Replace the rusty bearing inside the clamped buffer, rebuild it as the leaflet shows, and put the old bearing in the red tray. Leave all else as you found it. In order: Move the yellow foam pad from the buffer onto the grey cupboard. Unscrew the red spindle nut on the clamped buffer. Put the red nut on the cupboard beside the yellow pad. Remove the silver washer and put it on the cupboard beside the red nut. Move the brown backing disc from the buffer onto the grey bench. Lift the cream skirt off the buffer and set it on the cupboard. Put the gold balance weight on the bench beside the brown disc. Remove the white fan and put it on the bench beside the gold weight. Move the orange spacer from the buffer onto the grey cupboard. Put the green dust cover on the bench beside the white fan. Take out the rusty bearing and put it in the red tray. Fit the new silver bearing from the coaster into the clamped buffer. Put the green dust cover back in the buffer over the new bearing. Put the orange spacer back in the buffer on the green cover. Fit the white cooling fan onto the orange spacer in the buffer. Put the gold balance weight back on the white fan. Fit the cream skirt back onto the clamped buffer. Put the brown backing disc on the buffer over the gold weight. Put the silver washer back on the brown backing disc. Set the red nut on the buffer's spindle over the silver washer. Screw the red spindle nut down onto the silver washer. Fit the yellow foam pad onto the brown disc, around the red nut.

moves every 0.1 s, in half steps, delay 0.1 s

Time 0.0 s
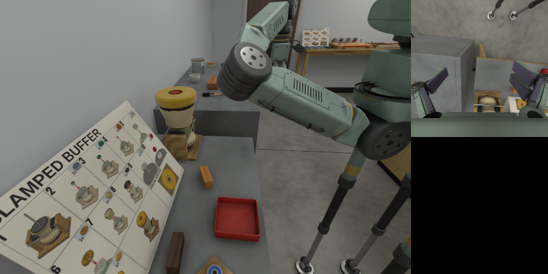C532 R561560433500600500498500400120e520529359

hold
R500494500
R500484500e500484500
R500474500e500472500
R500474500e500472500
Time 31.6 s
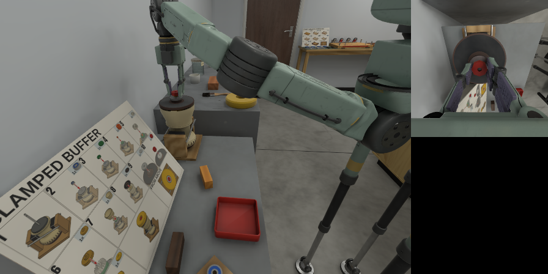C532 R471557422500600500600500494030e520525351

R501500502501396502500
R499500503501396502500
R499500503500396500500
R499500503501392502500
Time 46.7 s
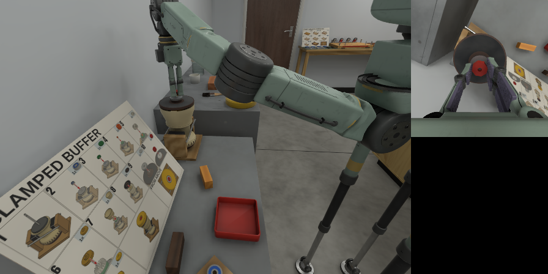C532 R471557422500600500550500414029e519527352

R501500502498390501500
R501500502500392500500
R501500502500392500500
R501500502500392500500
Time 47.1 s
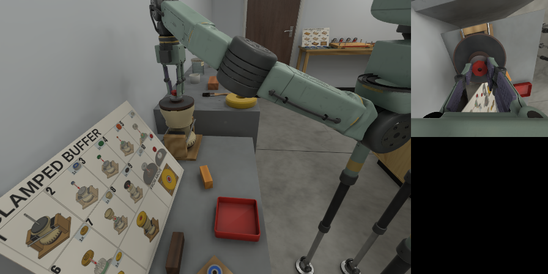C532 R471557422500600500597500478029e520524352

R501500502500392500500
R501500502500392500500
R501500502501392502500
R501500502501392502500
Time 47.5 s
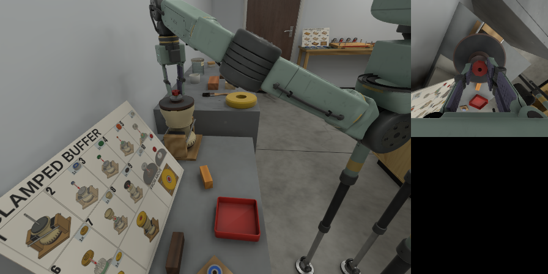C532 R471557422500600500583500556029e521521352

R501500502500392500500
R501498502500416500500e502496504
R501494502500458500500
Re494508502
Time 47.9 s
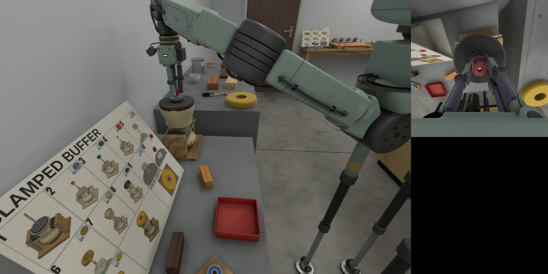C532 R471556422500600499523501597029e523518352

hold
hold
hold
R500486500
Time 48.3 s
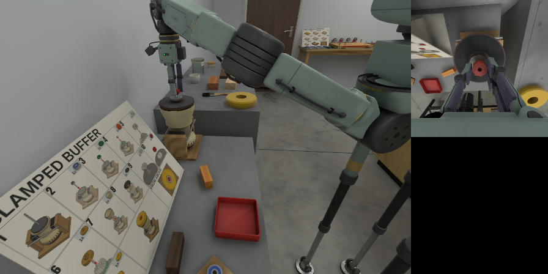C532 R471556422500600499518501598029e522519352

R502472504500504500500
R510464518500520500500
R518468534500542500500
R534478560500566500500
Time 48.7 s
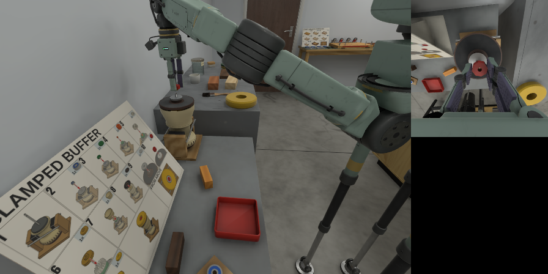C532 R472551423500600500524500597029e523518354

R546490580500584500500
R550508590500592500500
R549524586500592500500
R547538582500592500500
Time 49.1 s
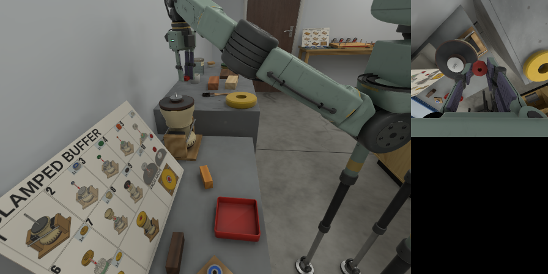C532 R481549439500600499574500567029e523519366

R545548583502594499500
R544554579502592499500
R544560575500594500500
R541562572500592500500
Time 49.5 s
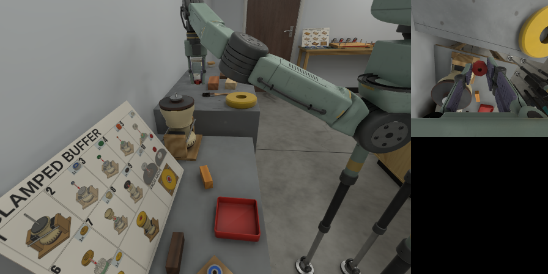C532 R491559457500600499600500503029e522525377

R540568570502594499500
R538570566502592499500
R538572564502592499500
R530570550500572500500
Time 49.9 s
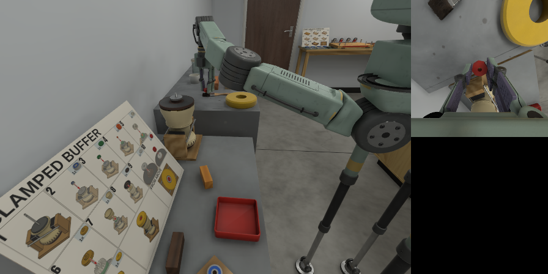C532 R500573472500600499578499437029e522534388

R522568536500554500500
R510552520502528499500
R504534505502510499514
R500516500
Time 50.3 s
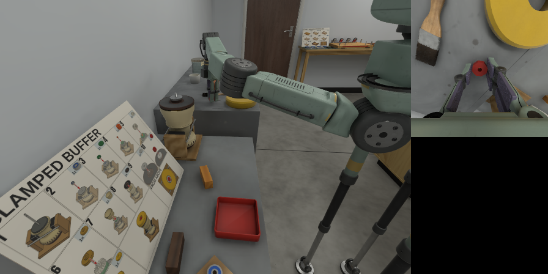C532 R505587481500600499546499411029e522541394

hold
hold
hold
hold
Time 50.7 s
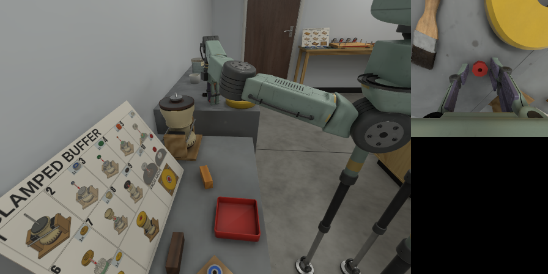C532 R505589481500600500546500411044e521543393

R500482500
R498460496
R492438486
R484426472500500500515
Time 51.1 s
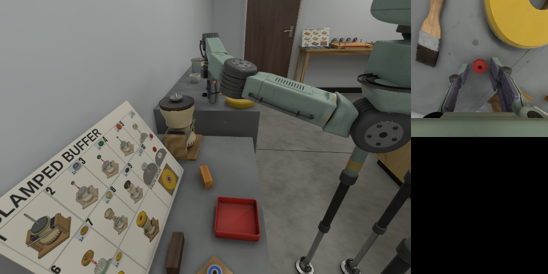C532 R505585480500600500546500411044e522541393

R471424451
R462432434
R455444423
R454452422
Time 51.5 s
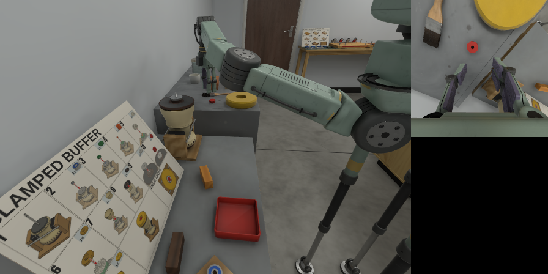C532 R499570471500600500546500411057e522533387

R454458422
R454458420
R453458418
R452458416
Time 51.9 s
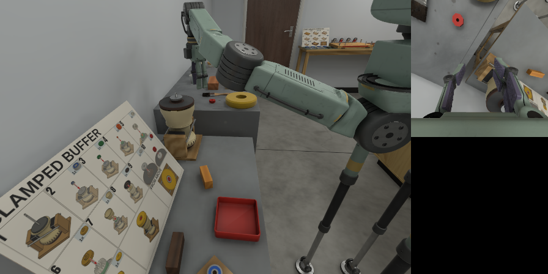C532 R489560453500600500546500411059e519529374

R452458416
R453464418498500501500
R454476420
R455490423
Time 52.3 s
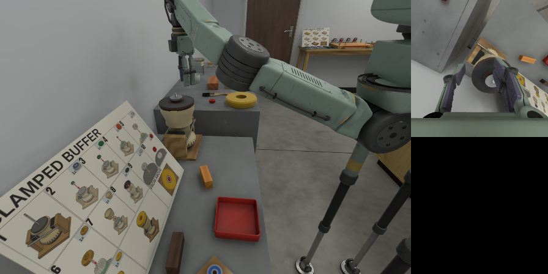C532 R478551435500600500546500411059e520525363

R468516444
R480538467
R490546487
R498540494
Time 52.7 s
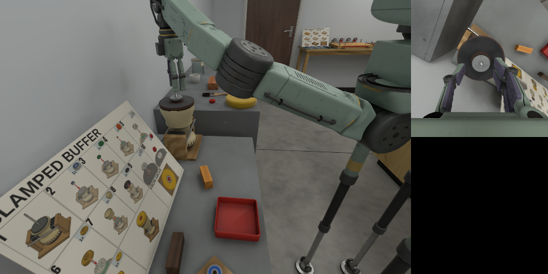C532 R471553422500600500546500411059e519526354

R500530500
R500520500
hold
hold
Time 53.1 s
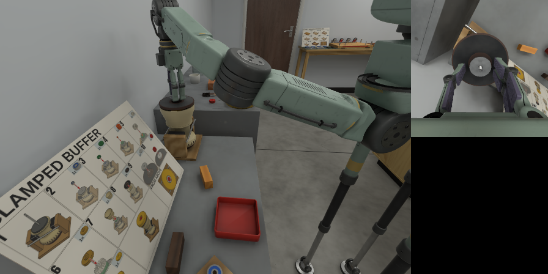C532 R471560422500600499546500411059e517530351

hold
R501500502500500500460
R500500500500500500460
R500500500500500500460
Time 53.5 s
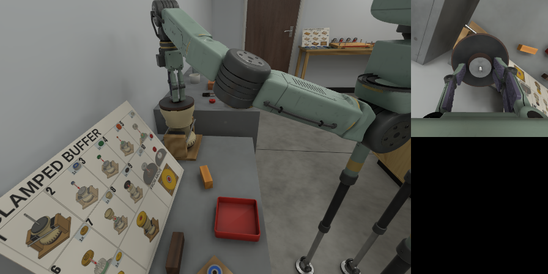C532 R471560422500600499546500411051e517530351

R500500500500500500460
R500500500500500500460
R500500500500500500490
R500500500500500500490
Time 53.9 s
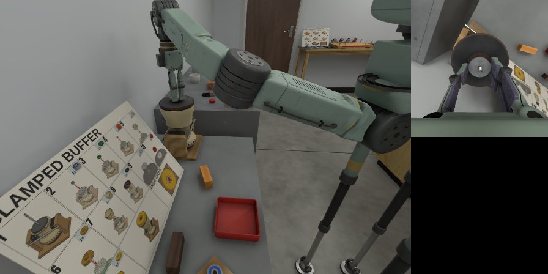C532 R471560422500600499546499411044e517530351

R500500500500500500490
hold
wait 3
R500470500
R502442504
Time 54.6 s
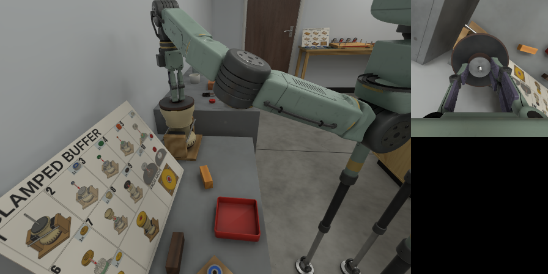C532 R471560422500600499546500411043e517530351

R509442516
R516462532
R526480558
R540498581
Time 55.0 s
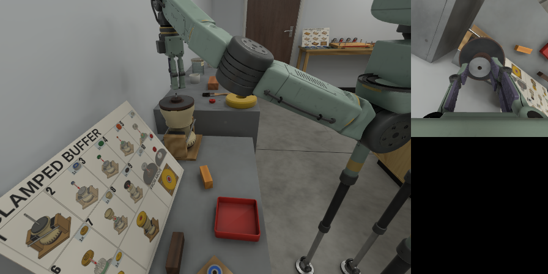C532 R472550425500600500546500411043e519525357

R545522587
R541540583
R536556576
R536564572
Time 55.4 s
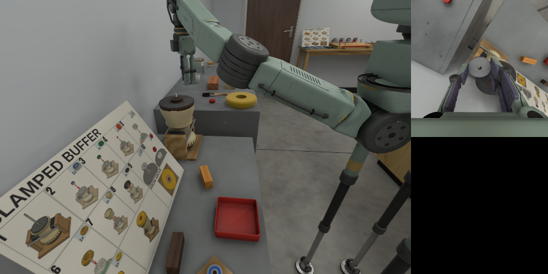C532 R481553443500600499546499411043e520526369

R535570568
R531574565
R530580561
R528580556
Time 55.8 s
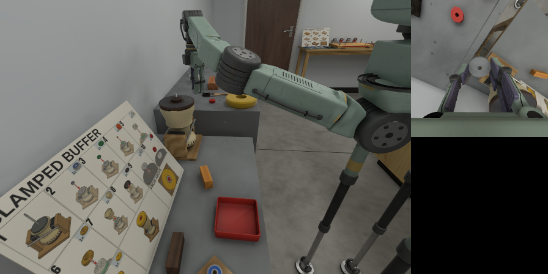C532 R489569458500600499546499411043e519532377

R522574543
R517568530
R509552516
R502534506502500499515
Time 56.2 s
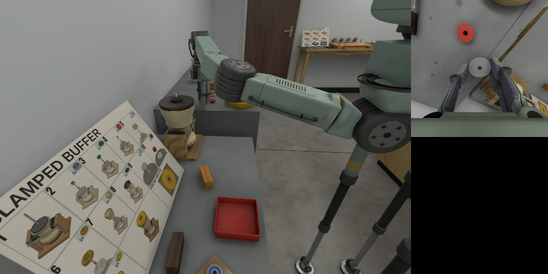C532 R494585468500600499546499411043e518540383

R500516500
hold
hold
hold
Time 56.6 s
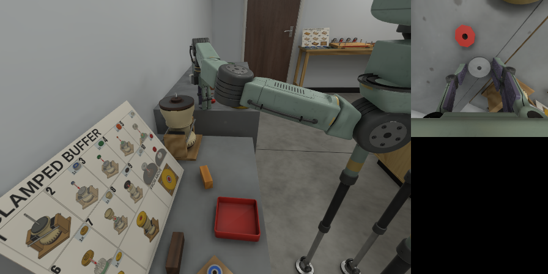C532 R494590469500600500546500411057e517543383

hold
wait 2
R500490500
R499476498500500500494
R493452488
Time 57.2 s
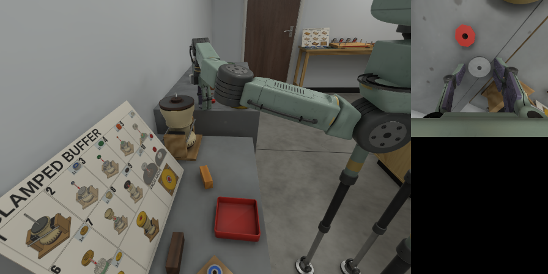C532 R494589469500600500546500411059e517542383

R486432471
R477420455
R473420446
R471424441
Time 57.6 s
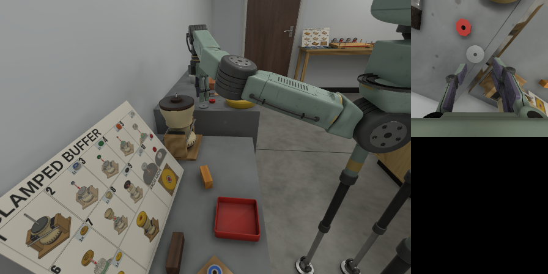C532 R491576463500600500546500411053e518536379

R469426435
R467430431
R464436430
R463446427
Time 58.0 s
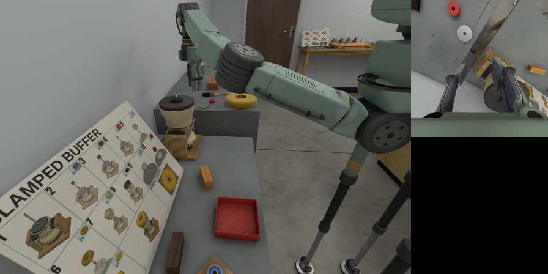C532 R485559449500600500546500411053e519528371

R461456421
R458474414
R458494416
R466516434
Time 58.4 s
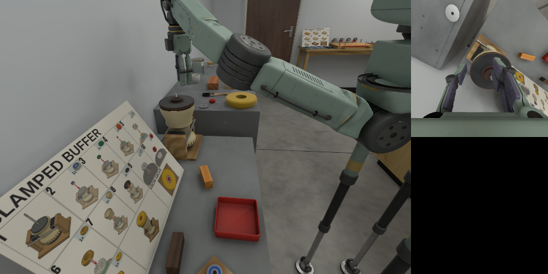C532 R476550432500600500546500411053e520524361

R479532459
R490546480
R498550494
R500542500
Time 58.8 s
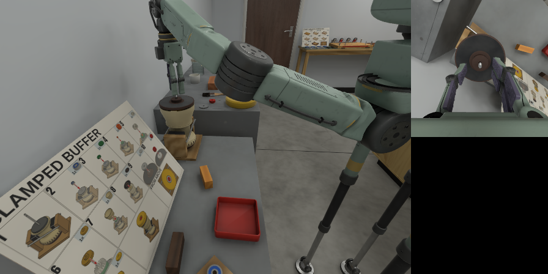C532 R471556422500600500546500411053e518528352

R500528500
R500512500
hold
hold
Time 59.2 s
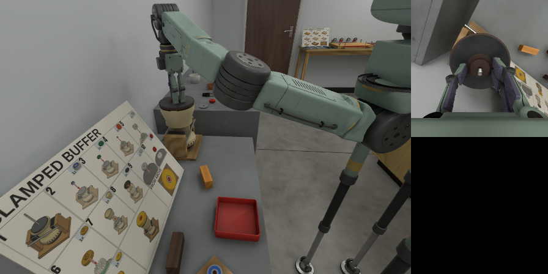C532 R471563422500600500546500411053e517531350

R500500500500500500460
R500500500500500500460
R500500500500500500460
R501500502500500500460
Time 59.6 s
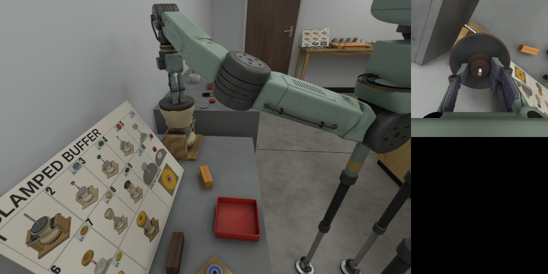C532 R471563422500600500546500411038e517531350

R501500502500500500461
hold
hold
hold
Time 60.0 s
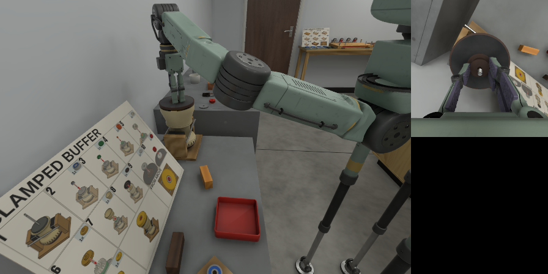C532 R471563422500600500546500411038e517531350

hold
hold
R500480500
R500458500
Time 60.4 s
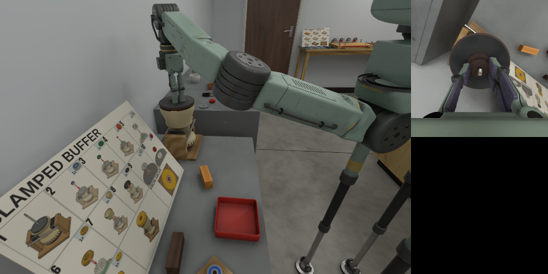C532 R471562422500600500546500411038e517531350

R500442500
R504440500
R518448501
R537462500
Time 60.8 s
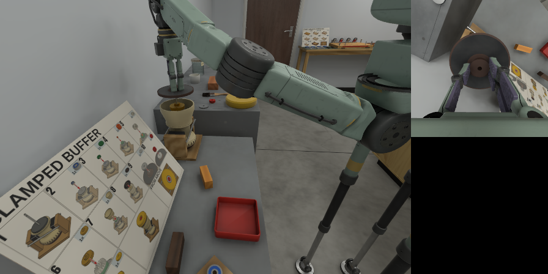C532 R472550422500600500546500411038e519525354

R564476497
R588490498
R599506498e502506454
R597524499
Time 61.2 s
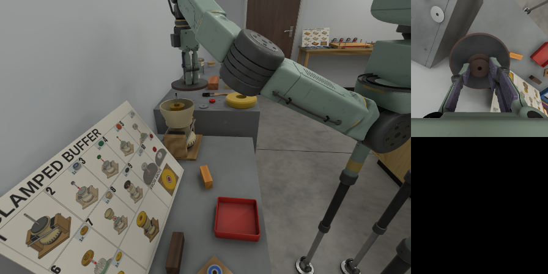C532 R490547422499600500546500411038e521523345

R586546499
R575564497
R558580498
R539592499
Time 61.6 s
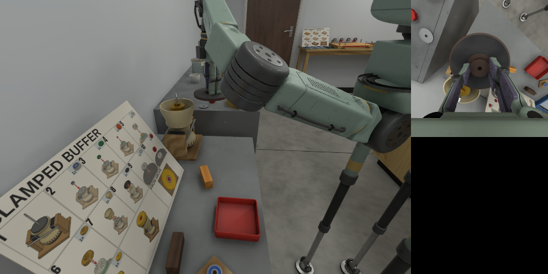C532 R505558421499600500546500411038e521526338

R524600501
R515600500
R511602500
R508600499
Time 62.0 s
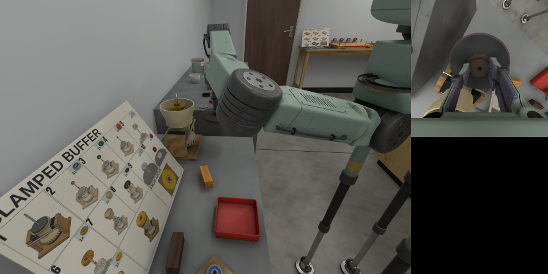C532 R510580421500600499546500411038e518536334

R506600498
R504600498
R502590499
R500574500
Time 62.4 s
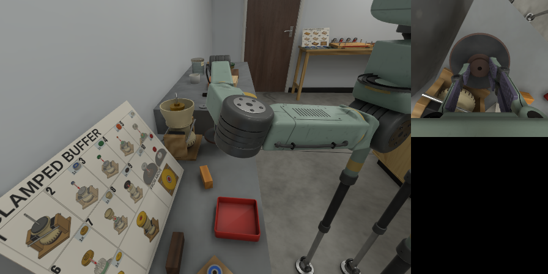C532 R511602421500600499546499411038e516547331

R500554500
R500536500500500500515
R500514500
R502502499
